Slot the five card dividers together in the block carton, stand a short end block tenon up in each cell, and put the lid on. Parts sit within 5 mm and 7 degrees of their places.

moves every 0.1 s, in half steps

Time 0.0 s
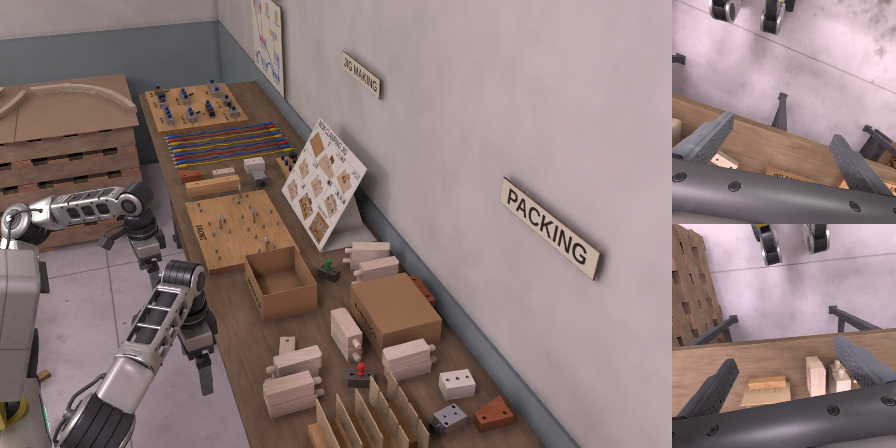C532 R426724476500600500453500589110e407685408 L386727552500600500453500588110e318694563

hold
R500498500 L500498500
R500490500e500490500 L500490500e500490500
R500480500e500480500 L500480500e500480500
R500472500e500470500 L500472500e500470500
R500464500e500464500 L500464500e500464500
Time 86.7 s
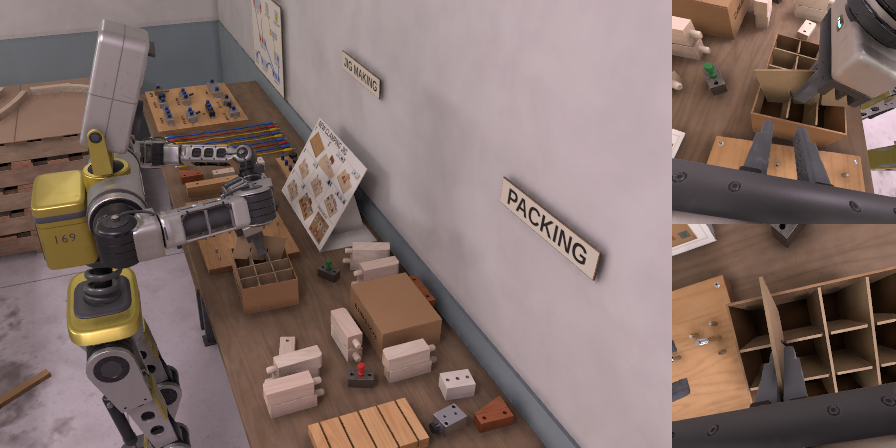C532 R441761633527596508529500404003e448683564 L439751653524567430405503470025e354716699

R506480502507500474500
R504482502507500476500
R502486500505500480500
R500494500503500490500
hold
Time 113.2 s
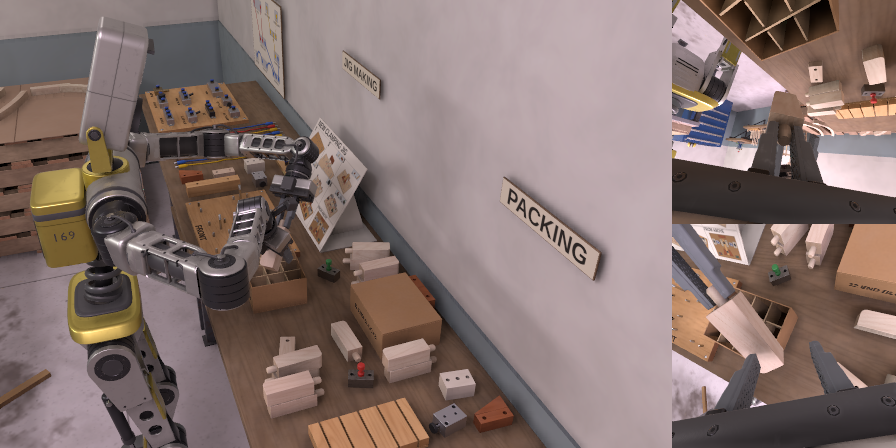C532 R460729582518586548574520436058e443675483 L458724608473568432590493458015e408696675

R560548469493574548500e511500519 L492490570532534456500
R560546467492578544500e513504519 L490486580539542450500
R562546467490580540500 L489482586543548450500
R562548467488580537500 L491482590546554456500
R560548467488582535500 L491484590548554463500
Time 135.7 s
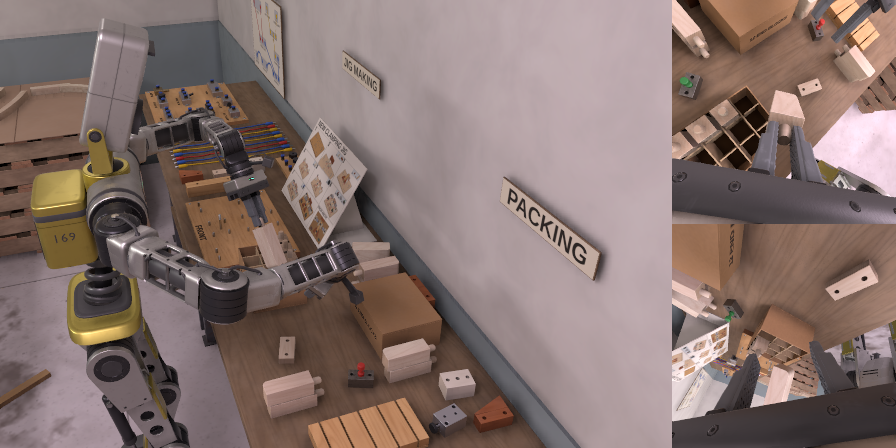C532 R483738561477577560451544425058e442683482 L445720606532587462450482415015e396689690

R597546443482472423500 L492492608515434555500e489454511
R597546441476470425500 L490492610519430551500
R597544441472468426500 L490494610524428545500
R597544441466466432500e508498506 L492506604526432537500
R597542441461466436500e509496513 L493520590524440531500
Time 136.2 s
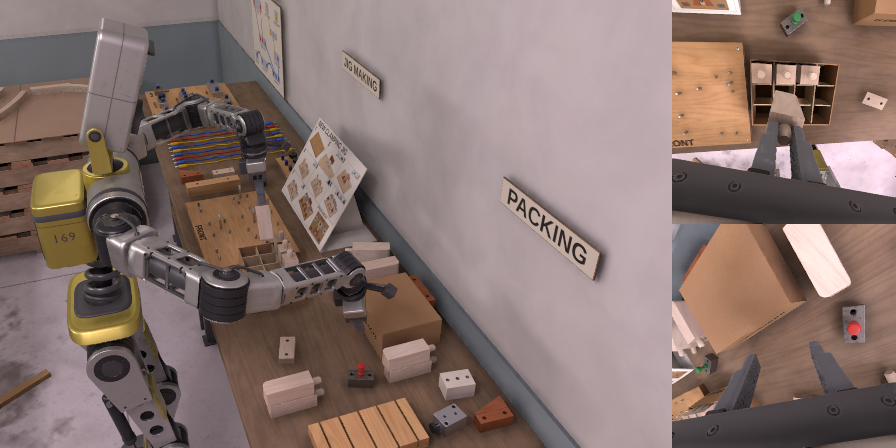C532 R510750545520591537507536407058e442682482 L443720635506600493517493402015e394679692

R591538445459468442500 L495534556517462519500
R579532450459472450500 L499538522510484507500
R560524463466480462500 L500526506
R541516476477486475500 L500510500500500500500
R519508489489492487500
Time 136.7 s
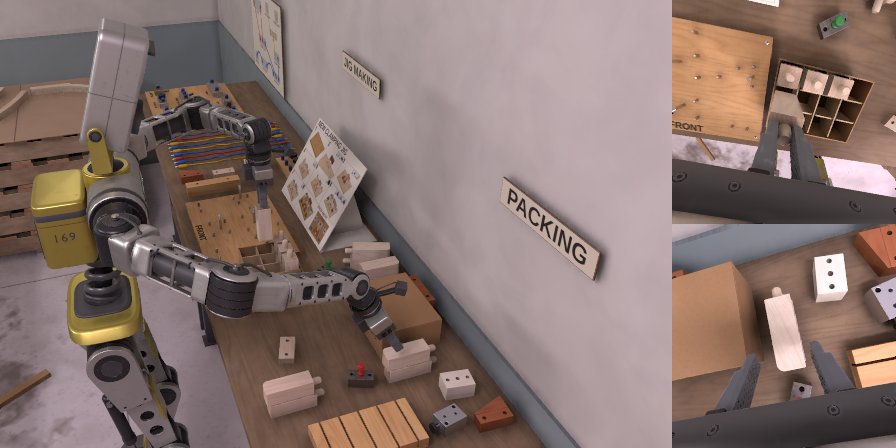C532 R527756534547587518534501406058e445683486 L443727640500600500529500404015e393681692

R504504496
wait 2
R500500500
hold
R504508502 L496510498502500494500
R512522505 L490530495505500486500
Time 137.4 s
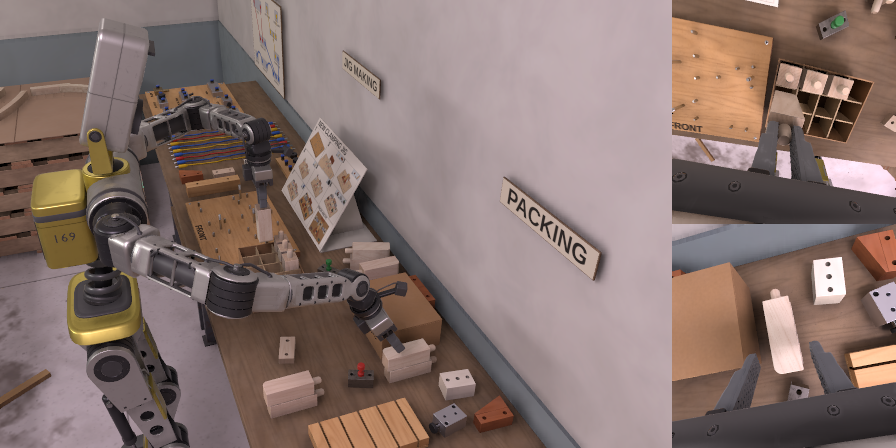C532 R527757534547586518535500406058e445684487 L442727640502600500529500404015e393681692

R520538509500502500500 L484542493505500480500
R527552511 L484538493505500480500
R527556511 L482526495505500486500
R526548509 L482514495
R518534507500500500500 L486510495500500502500
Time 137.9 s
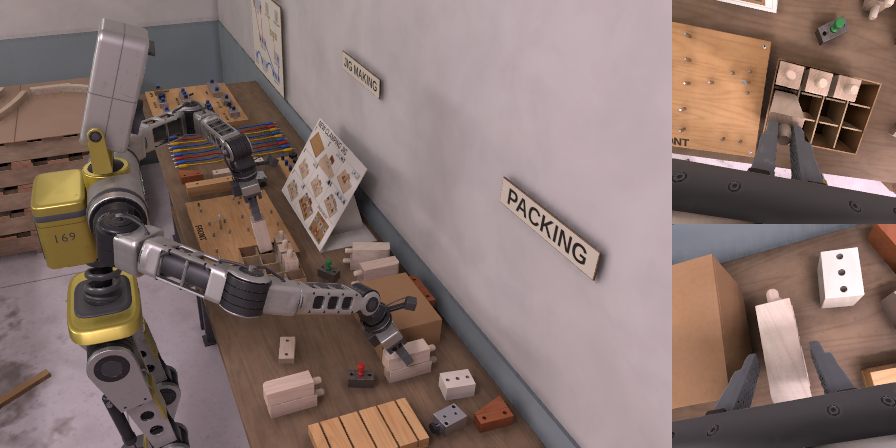C532 R534770537547587517534500406058e450692496 L438736638516599505529500404015e389685695

R512522505 L498510500498500506500
R508512502 L514516505495500514500
L528526507493500524500
L528538507493500522500
L518554507495500514500
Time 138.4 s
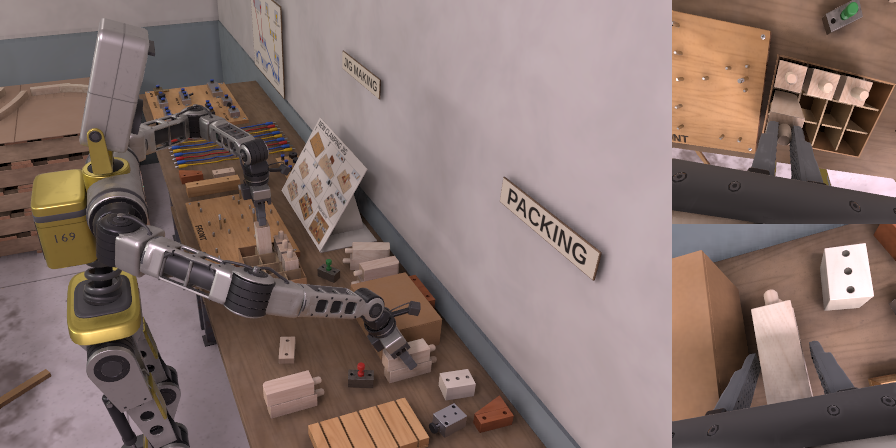C532 R535773538547587517534500406058e451694499 L442742639501600500529500404015e393688693

L506560504
L502556502
L502544500e500512498
L500532500
R500500500500500500460 L500518500500500500525
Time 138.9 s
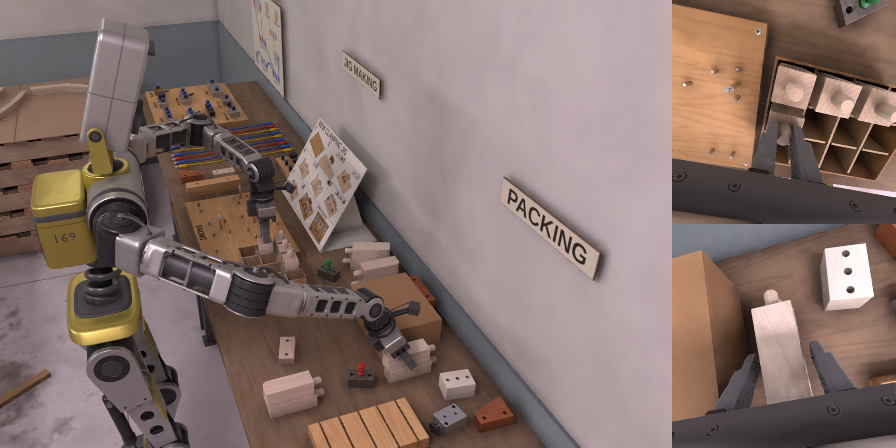C532 R535773537547587517534500406058e451694499 L443755640499600499529500404015e393693691

R500500500500500500460
R500502502500500500460
R500502500500500502490
R500492500500500502490 L500490500
R500474500500500500490 L500474500
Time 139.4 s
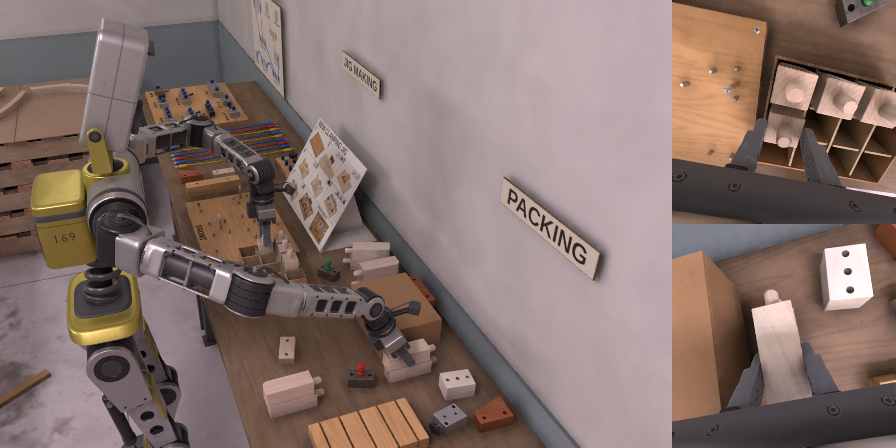C532 R535772538546587517534500406040e451694499 L443756640499600499529500404040e393694691

R498448502500498500500 L502452496496500498500
R492424506500494500500 L509434486490502497500
R469422524504478502500 L526432465476504495500
R437438549510454505500 L545446436456504490500
R412456567514434505500e476488455 L559458417441506485500
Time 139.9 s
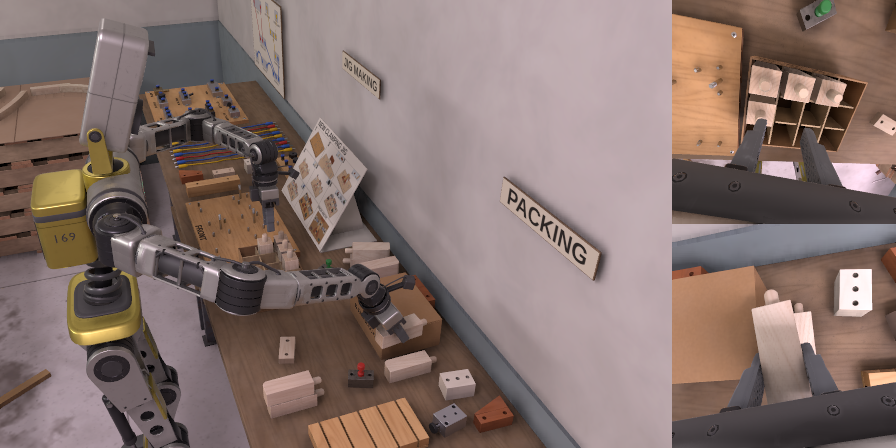C532 R528756543541587527550504413040e448686491 L448741632503598481527481406040e393690692

R400464577518426503500e476496461 L563462411437506483500
R396466579522424497500 L565460411437506483500
R394466578526424493500 L565458411435506481500
R394464578529424490500 L561460417439504481500
R394462578533428486500 L554462427445502483500
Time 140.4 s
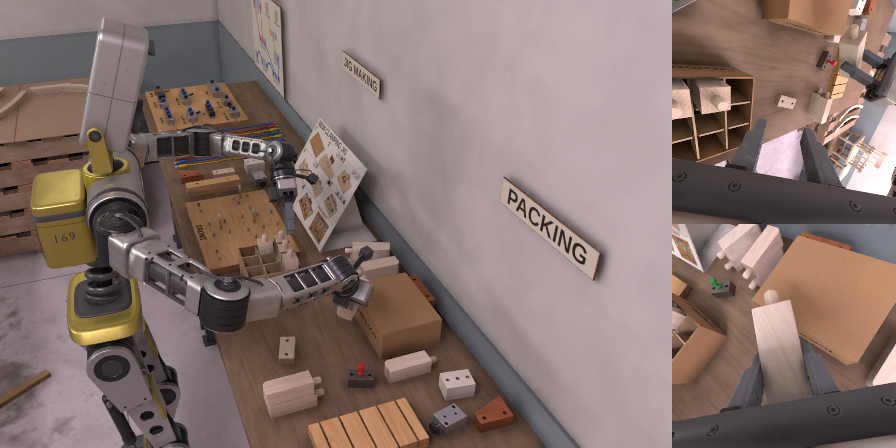C532 R501746563512576563594512467040e441688482 L465730609515570430515428432040e397702686

R398464575537434482500 L543468442455502486500
R406466565537442482500 L530478460469502488500
R423472554533454484500 L519486475480500493500
R444478539525466487500
R467488524514480493500
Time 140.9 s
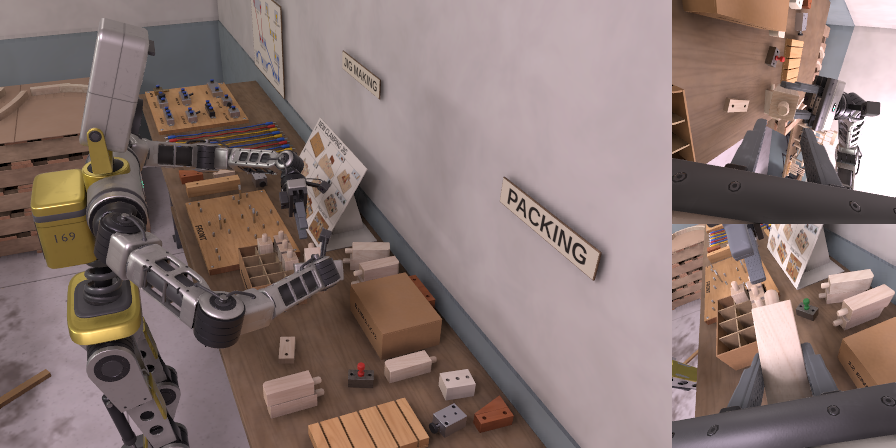C532 R478738579487555583599499516040e439695480 L473724599519548414507412453040e399709680

R485496509
R498498502
R502500498502500500500
hold
R500500500500500500500
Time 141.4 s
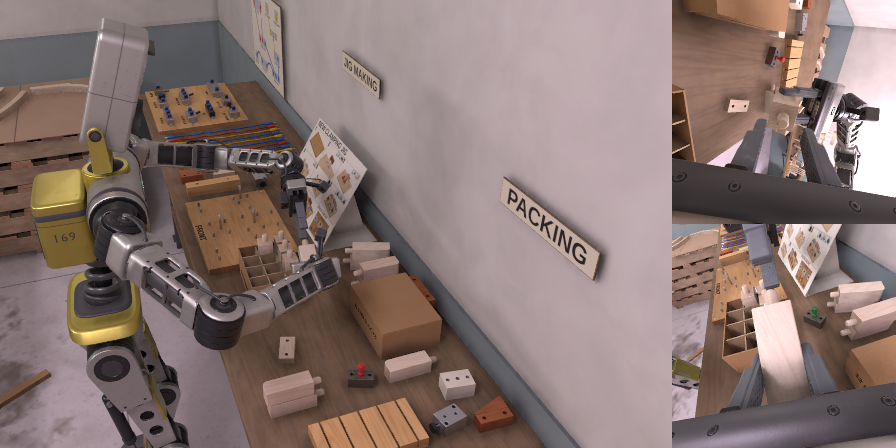C532 R477737580484552584598497520040e439696480 L473724599519548414507412453040e399709680

L500504494
L503510482
L503516472
L506518468498502500500
L505516472
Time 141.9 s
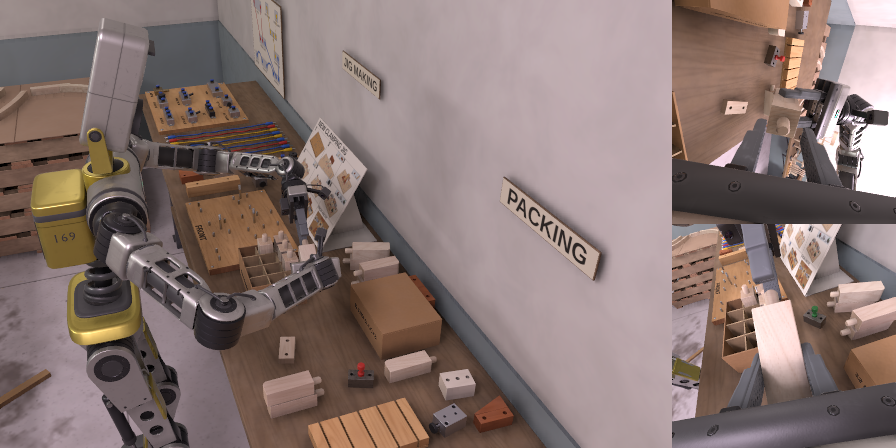C532 R477737580484552584598497520040e439696480 L473727594519547414507412453040e401711677

L503512478
L501508486500498500460
L500504494
hold
hold
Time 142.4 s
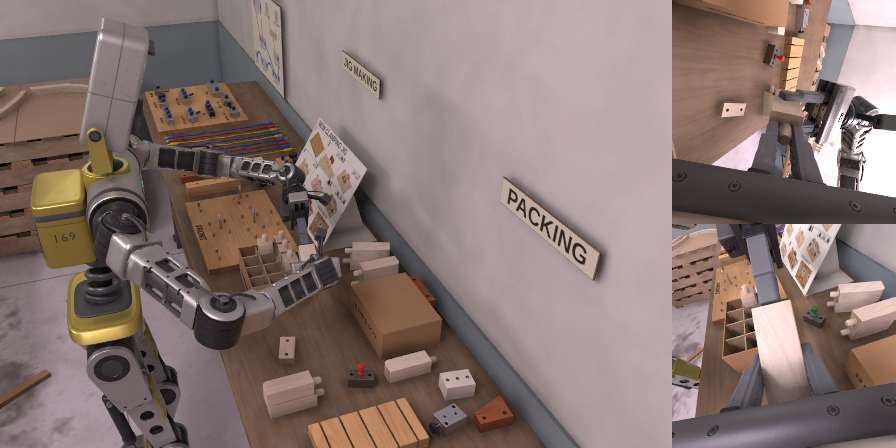C532 R477737580484553584598497520040e439696480 L474729591519547414507412454015e402712675

R500500500500500500518
hold
hold
hold
R500496492
R503486476
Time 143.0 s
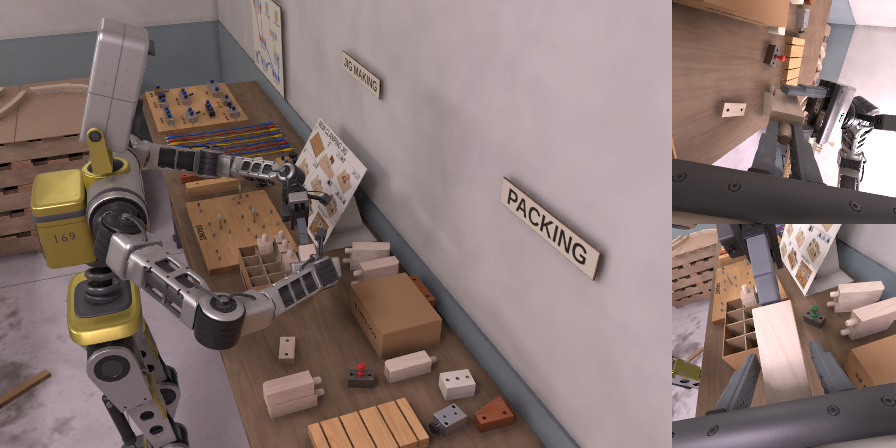C532 R477737580484553584598498520058e439696480 L474729591519547414507412453015e402712675

R510474456498502500500
R517468437496506502500
R536484428486518507500 L496498504504504496500
R560518431471538516500e491470485 L489496513513508491500
R575546438465556522500 L483494525525516481500
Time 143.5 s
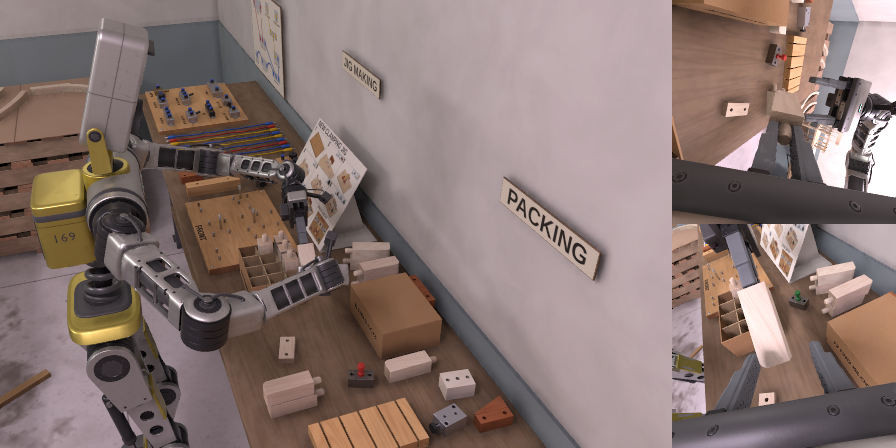C532 R485734564493561579600505505058e434690474 L473729592518550415503414449015e402711676

R581554440463564520500 L474490537538524472500
R581556438465568516500 L464486544548534467500
R581556438469570512500 L459484552554540467500
R581556438473572511500 L459484556554546469500
R583554438476576507500 L459484558554552471500
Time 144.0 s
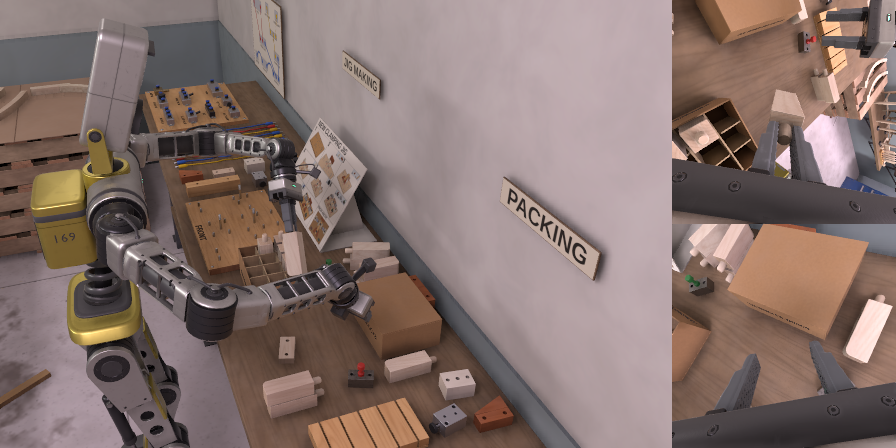C532 R507749547524583551581512442058e437687477 L463725604513578439461448424015e402697683

R579548442480574501500 L457482558553556477500
R571544446484568497500 L457480558553558483500
R556536455488556495500 L457480558551560487500
R540526468492540496500 L457480558550562493500
R523516481496524496500 L459488554546558496500
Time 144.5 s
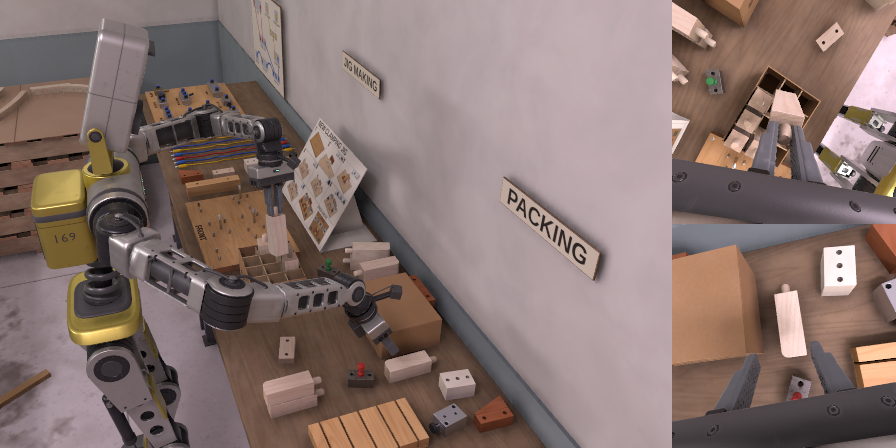C532 R524759534545587520538501407058e443688484 L452720620504598479417492445015e402683684

R510506493 L463506548540554502500
L474524535530540504500
L487534517514520503500
L496530506504506502500
L498516500
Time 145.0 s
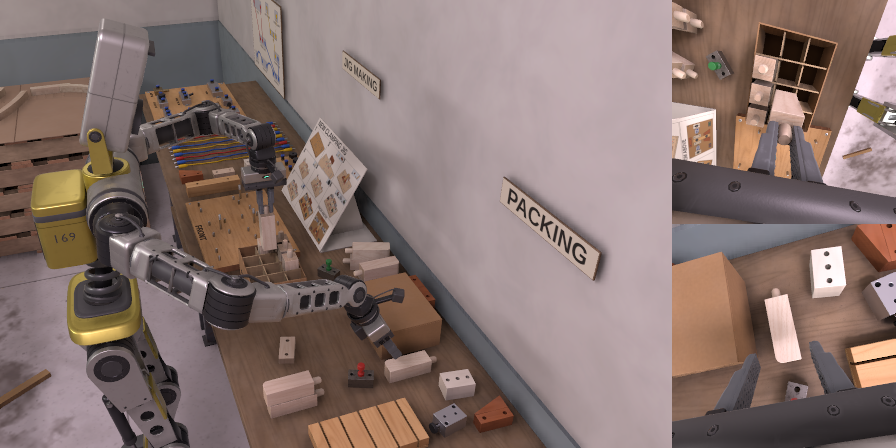C532 R525760533547587517534500406058e444688485 L446726628500600500404500471015e402682684

hold
hold
L500498500
R504512502 L496512502500500492500
R514530505498500500500 L490534503503500482500
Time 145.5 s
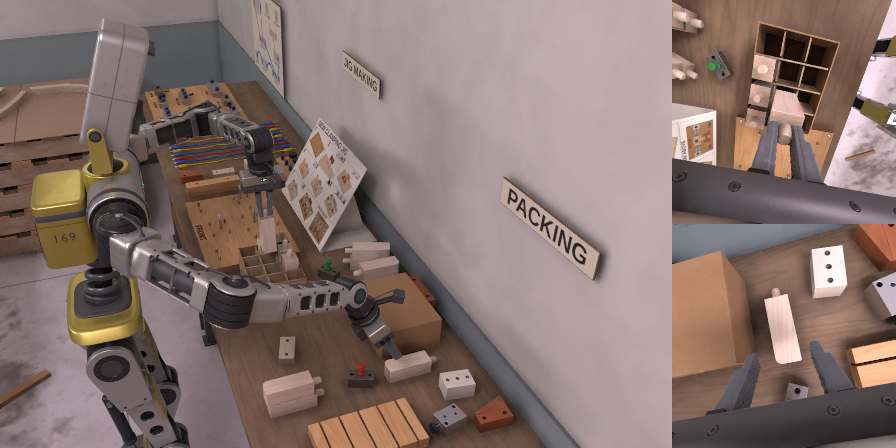C532 R526762533547587517534500406058e444689485 L445728628504600501404504471015e402682685

R526550509 L484546501505500478500
R537568516e529532558 L484542497505500480500
R539574516 L484528495503498486500
R535568514 L482514495
R526552509 L486508497500500500500
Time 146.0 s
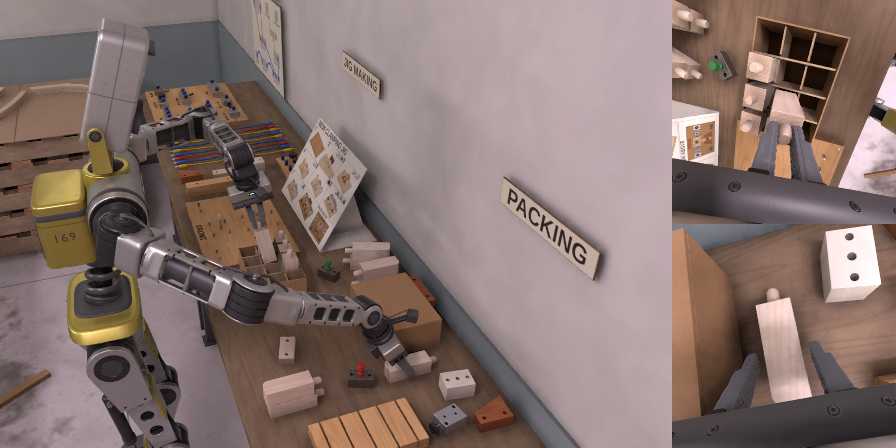C532 R535779537547587517534500406058e450698499 L441737627517599504406517471015e398687688

R518532505 L498510500500500506500
R510516503 L512516503497500514500
L528524507493500522500
L528538507493500522500
L518554503495500514500e511518487
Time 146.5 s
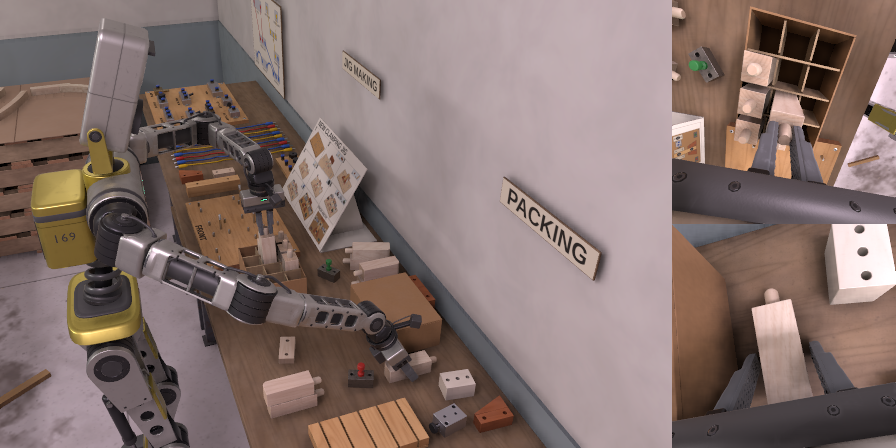C532 R537782538547587517534500406058e451702505 L445744628501600500405501470015e400690686

L508560500
R500500500 L502554500
L500544500500500500500
L500532498
R500500498500500500460 L500520500500500500525
